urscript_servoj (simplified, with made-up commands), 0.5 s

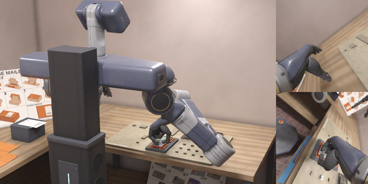R joints 56 47 -83 116 67 -86 -37, 357 -100 39, 7 -13 -99, 6 99 -13, 5, tips 18 33 106, 18 61 108, 7 44 74, -10 40 65, -21 39 59. L joints 7 25 8 128 9 -101 -9, 467 251 161, 26 0 -97, -97 0 -26, 96, tips 15 12 123, 21 -106 124, 4 -106 125, -13 -107 122, -28 -104 102. Torso joints 520. Base. Camera -1191 -782 760, 86 44 -28, 45 -89 -2
right: servoj([0.9847, 0.8238, -1.4483, 2.0304, 1.1623, -1.5055, -0.6377])
right: rq_move(242)
right: set_thumb([0.018, 0.033, 0.106])
right: set_index([0.018, 0.061, 0.108])
right: set_middle([0.007, 0.044, 0.074])
right: set_ring([-0.010, 0.040, 0.065])
right: set_little([-0.021, 0.039, 0.059])
left: servoj([0.1261, 0.4301, 0.1321, 2.2281, 0.1592, -1.7679, -0.1633])
left: rq_move(0)
left: set_thumb([0.015, 0.012, 0.123])
left: set_index([0.021, -0.106, 0.124])
left: set_middle([0.004, -0.106, 0.125])
left: set_ring([-0.013, -0.107, 0.122])
left: set_little([-0.028, -0.104, 0.102])
set_torso([0.520])
set_base([0.000, 0.000, 0.0000])

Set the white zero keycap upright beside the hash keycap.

right: servoj([1.2475, 0.8629, -1.3406, 1.8689, 1.4254, -1.6011, -1.0136])
right: set_thumb([0.018, 0.032, 0.106])
right: set_ring([-0.010, 0.040, 0.066])
set_base([0.000, 0.000, 0.0001])
